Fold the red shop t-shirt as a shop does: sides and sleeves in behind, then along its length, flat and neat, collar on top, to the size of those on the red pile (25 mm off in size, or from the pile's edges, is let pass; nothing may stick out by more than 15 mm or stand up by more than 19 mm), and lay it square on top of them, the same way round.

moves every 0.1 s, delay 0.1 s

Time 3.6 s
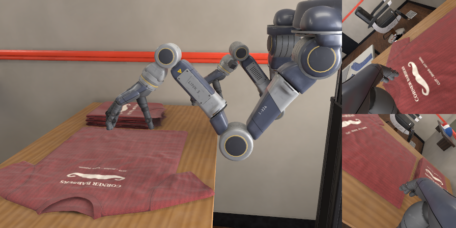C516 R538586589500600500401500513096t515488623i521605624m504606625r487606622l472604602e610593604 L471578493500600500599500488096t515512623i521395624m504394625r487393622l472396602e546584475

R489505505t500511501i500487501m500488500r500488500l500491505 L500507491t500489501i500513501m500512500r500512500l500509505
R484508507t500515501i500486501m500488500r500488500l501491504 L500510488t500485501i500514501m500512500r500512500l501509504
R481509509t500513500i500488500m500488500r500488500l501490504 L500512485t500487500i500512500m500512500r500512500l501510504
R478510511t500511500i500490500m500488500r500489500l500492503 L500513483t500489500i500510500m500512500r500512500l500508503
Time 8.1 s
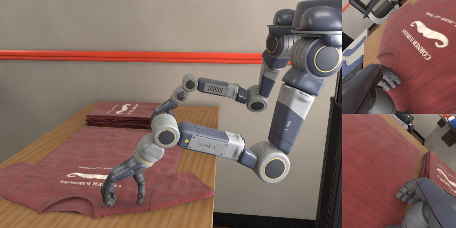C516 R492621611500600500401500514057t515511624i521583625m504583625r488583622l472586610e594588613 L470621461501600500599499485057t515489624i521417625m504417625r488416622l472414610e567596466

R501503499 L501504500
R501502499 L501504500
R501502500 L501504500
R501502500 L501504499
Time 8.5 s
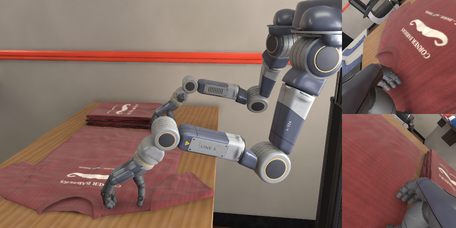C516 R492623611500600500401500514057t515511624i521583625m504583625r488583622l472586610e595588613 L470623461501600500599499485057t515489624i521417625m504417625r488416622l472414610e567596466

R501503499 L501504499
R500503499 L501505500m500499501
hold
Rm500500501
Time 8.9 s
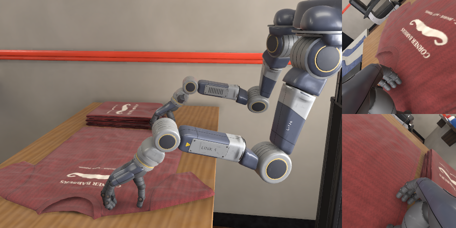C516 R492623611499600500401499514057t515510624i521583625m504582625r488583622l472586610e594588612 L470623461499600500599501485057t515490624i521418625m504418625r488416622l472414610e568596466

Lt499499500i500499500
Rm500501501
Rt500505500i500496500m500496500r500496500l500497500 Lt500495500i500504500m500503500r500504500l500503500
R501503500t500506500i500495500m500495500r500495500l500496500 Lt500494500i500505500m500505500r500505500l500504500
Ri500495500r500495500 Lr500505500
Rt500505500i500495500m500495500r500495500l500497500 L502505499t500495500i500505500m500505500r500505500l500503500
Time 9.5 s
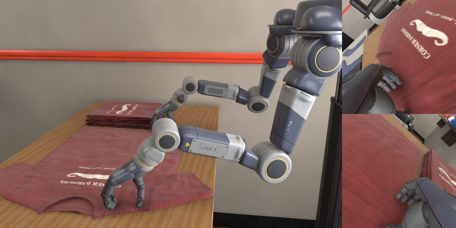C516 R492623611499600500401499514050t515513624i521578625m504578625r488578622l472582610e594588613 L470623461499600500599501485050t515487624i521421625m504422625r488422622l472418610e567596466

Rt500505500i500495500m500495500r500495500l500497500 Lt500495500i500505500m500505500r500505500l500503500
Ri500495500m500495500r500495500l500497500 Li500505500r500505500l500503500
R501503499t500505500i500495500m500495500r500495500l500497500 Lt500496500i500505500m500504500r500505500l500503500
Ri500495500m500495500r500495500l500497500 Lt500495500i500505500m500504500r500505500l500503500
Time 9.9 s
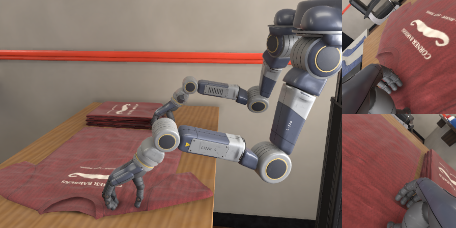C516 R492623611499600500401499514042t515516624i521573626m504573625r488572622l472578610e594588613 L470623461500600500599500485043t515484624i521425625m504426625r488428622l472422610e567596466

Rt500505500i500494500m500495500r500495500l500497500 Li500505500m500504500r500505500l500503500
Rt500505500i500494500m500495500r500495500l500497500 Lt500495500i500505500m500504500r500505500l500503500
Rt500505500i500494500m500495500r500495500l500496500 Lt500495500i500505500m500504500r500505500l500504500
Rt500505500i500494500m500495500r500495500l500496500 Lt500495500i500505500m500504500r500505500l500504500
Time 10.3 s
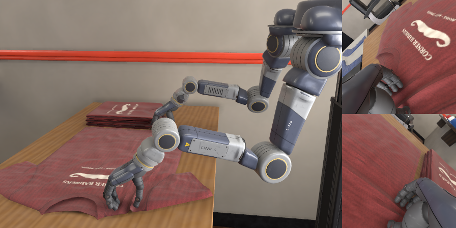C516 R492623611499600500401499514034t515519624i521568626m504568625r488566622l472574610e594588613 L470623461500600500599500485036t515481624i521429625m504430625r488433622l472426610e567596466

Rt500505500i500494500m500495500r500495500l500496500 L502504500t500495500i500505500m500504500r500505500l500504500
Rt500506500i500493500m500495500r500495500l500496500 Lt500495500i500506500m500504500r500505500l500504500
Rt500506500i500493500m500495500r500495500l500495500 L502505499t500494500i500506500m500504500r500505500l500505500
R502502500t500506500i500493499m500495500r500495500l500494500 Lt500494500i500506500m500505500r500505500l500506500
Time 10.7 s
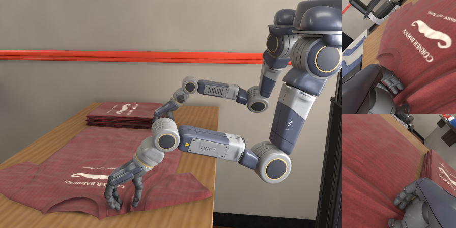C516 R492623611499600500401499514021t515524625i521561626m504561625r488559622l472568610e594588613 L469623461499600500599501485026t515475625i521435626m504435625r488440622l472432610e567596466

Rt500506500i500492499m500495500r500495500l500494500 Lt500494500i500506500m500505500r500505500l501506500
R501503499t500507500i500493500m500495500r500494500l501494500 Lt499494499i500507499m500505500r500505500l501506500
Rt499507500i500494500m500495500r500494500l501494500 L503505499500500499500t499494499i500507499m500505500r500506500l500506500
Rt500508499i500493499m500495500r500494500l500494500 Lt499494500i500507500m500505500r500506500l500506500
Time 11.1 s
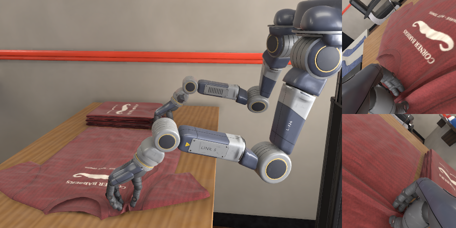C516 R492623611499600500401499514010t515530625i521554626m504555625r488552622l473560610e594588613 L470623461499600500599501485014t515470624i521441625m504441625r488447622l472440610e567596466

Rt500508499i500492498m500495500r500494500l500494499 L502505500i500505500m500505500r500506500l500506499
Rt500509499m500495500l500494499 Lt500495500i500506500m500505500r500505499l500506499
Rt500503500m500495500l500494500 L502506499t500493499i500507499m500505500l500506500
Rt500510497i499495498m500498499l500493500 L502506499t500492499i500507499m500505500
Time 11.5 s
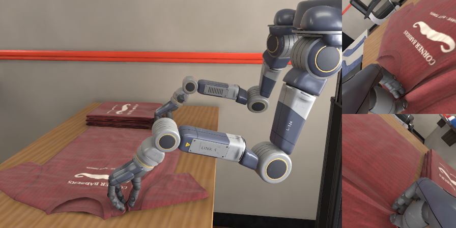C516 R492623611499600500401499514004t515531626i522550626m504550626r488548622l472554609e594588613 L469623461499600500599501485006t515467625i521446626m504446625r487452622l472446609e567596466

Rt502525492i498487495m500495497 Li500502499m500505500l500505500
Rt504537484i497481491m501491495 Lt500498499m500506499r500501500
Rt505540480i497478489m501490494 Lt500495499i500503499m500501499
Rt505540480i496478489m501489494 Lt501482494i499511496m500504497
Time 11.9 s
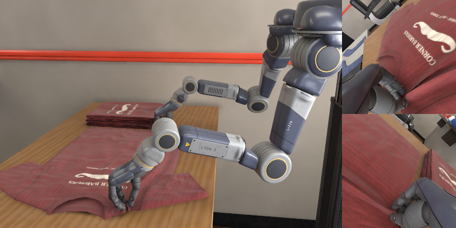C516 R492623611499600500401500514001t515534625i522550626m505550625r487548622l472549609e594588613 L469623461499600500599501485004t515467625i521447626m504448626r487453621l472451609e567596466

Lt503468487i498517493m501507496
R501503500r500499499 Lt505460480i497522490m501510495
L502505499
L502505499
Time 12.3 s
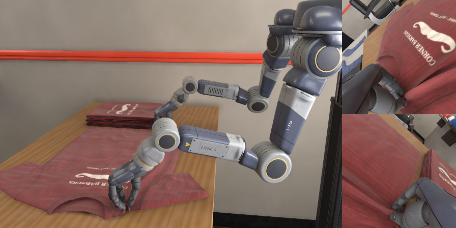C516 R492623611499600500401499514001t516534625i522550626m508550626r487548622l472549609e594588613 L470623461499600500599501485001t516464625i522448626m505448625r487453622l472451609e567596466

Lm500511494
R501504499
L502506500
Li497522489
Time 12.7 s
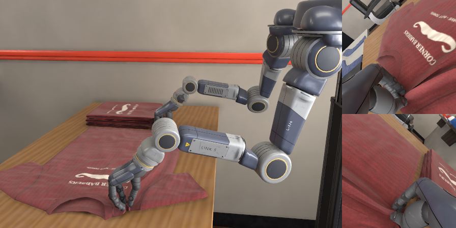C516 R492623611499600500401499514001t516534625i522550626m508550626r487548622l472549609e594588613 L470623461499600500599501485001t515464625i521448626m503448625r487453621l472451609e567596466

hold
R501503499
Lt505461480
R501504499
hold
L502505499
hold
R501503499
L502506499
hold
R501504499
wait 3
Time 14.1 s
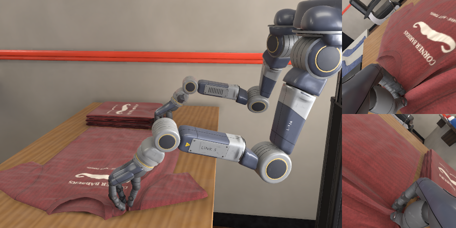C516 R492623611499600500401499514001t516534625i522550626m508550626r487548622l472549609e594588612 L470623461499600500599501485001t515464625i521448626m503448625r487453621l472451609e567596466

R501503499
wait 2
R500499499 L501501499
R499494499 L501496499
R498488499 L499490499i498523489
R498484500501500500500 L498484500
R498482500 L498481500500499500500
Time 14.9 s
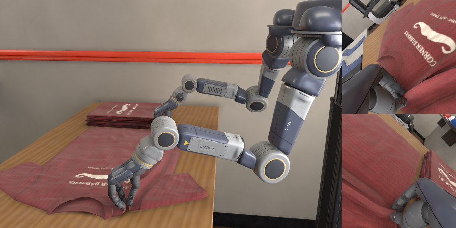C516 R491619611500600500401500514001t516534625i522550626m508551626r487548622l472549609e592587614 L469619461500600500599500485001t515464625i521447626m503449625r487453621l472451609e565595466

R497481500 L497481500
R496481500 L496481500
R495481501500500501500 L495480500500500501500
R494479500500500502500 L494480500500500502500
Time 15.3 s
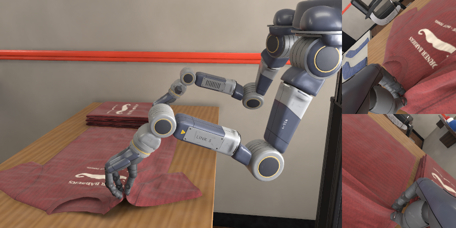C516 R489611611500600501401499514001t516534625i522550626m509551626r487548622l472549609e589584617 L467611461500600500599500486001t515464625i521447626m503449625r487453621l472451609e561593466

R493478500500500503500 L493479500500500503500
R492478501500500503500e491490509 L492478501501500503500
R491478501501500503500 L491477501501500503500
R490478501501500503500 L490477501500500503500
